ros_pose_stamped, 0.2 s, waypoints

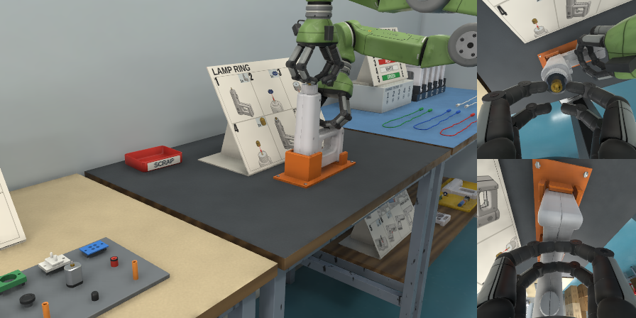R 546 -124 113, 1 42 -91, -100 0 -1, 0, tips 18 -7 129, 18 4 129, -18 5 131, -18 -6 131. L 547 -34 239, 0 0 -100, -51 -86 0, 24, tips 19 20 131, 18 -20 130, -18 -15 130, -18 15 130. Base. Camera 143 960 399, 50 -81 -31, -85 -53 1
right_pose: {position: {x: 0.5457, y: -0.1241, z: 0.1126}, orientation: {x: -0.692, y: 0.689, z: 0.149, w: 0.154}}
right_gripper: {position: 0.0000}
right_thumb: {thumb_x: 0.0184, thumb_y: -0.0070, thumb_z: 0.1291}
right_index: {index_x: 0.0184, index_y: 0.0037, index_z: 0.1290}
right_middle: {middle_x: -0.0184, middle_y: 0.0050, middle_z: 0.1312}
right_ring: {ring_x: -0.0184, ring_y: -0.0056, ring_z: 0.1307}
left_pose: {position: {x: 0.5469, y: -0.0343, z: 0.2394}, orientation: {x: -0.964, y: 0.266, z: 0.001, w: 0.001}}
left_gripper: {position: 0.0239}
left_thumb: {thumb_x: 0.0187, thumb_y: 0.0201, thumb_z: 0.1307}
left_index: {index_x: 0.0184, index_y: -0.0198, index_z: 0.1302}
left_middle: {middle_x: -0.0184, middle_y: -0.0145, middle_z: 0.1300}
left_ring: {ring_x: -0.0184, ring_y: 0.0147, ring_z: 0.1301}
base: {forward: 0.0000, left: 0.0000, turn_left: 0.000}

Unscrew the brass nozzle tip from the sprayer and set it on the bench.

right_pose: {position: {x: 0.5447, y: -0.1241, z: 0.1097}, orientation: {x: -0.691, y: 0.689, z: 0.151, w: 0.154}}
right_gripper: {position: 0.0003}
right_thumb: {thumb_x: 0.0184, thumb_y: -0.0018, thumb_z: 0.1263}
right_index: {index_x: 0.0184, index_y: -0.0053, index_z: 0.1244}
right_middle: {middle_x: -0.0184, middle_y: -0.0068, middle_z: 0.1238}
right_ring: {ring_x: -0.0184, ring_y: 0.0054, ring_z: 0.1235}
left_pose: {position: {x: 0.5540, y: -0.0288, z: 0.2400}, orientation: {x: -0.868, y: 0.497, z: 0.001, w: 0.001}}
left_gripper: {position: 0.0233}
left_thumb: {thumb_x: 0.0187, thumb_y: 0.0194, thumb_z: 0.1307}
left_index: {index_x: 0.0184, index_y: -0.0195, index_z: 0.1303}
left_middle: {middle_x: -0.0184, middle_y: -0.0188, middle_z: 0.1301}
left_ring: {ring_x: -0.0184, ring_y: 0.0190, ring_z: 0.1301}
base: {forward: -0.0001, left: -0.0001, turn_left: 0.000}
